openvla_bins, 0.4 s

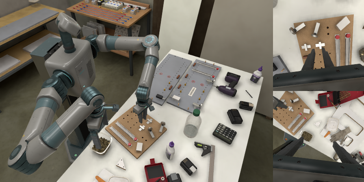R -165 208 933, 2 71 71, -13 70 -70, 122. L 41 191 1301, 2 70 71, -69 52 -50, 28. Base. Camera 1971, -2 -70 -71

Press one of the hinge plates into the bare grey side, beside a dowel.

128 128 128 128 128 128 243 126 138 133 128 130 129 56 128 128 128
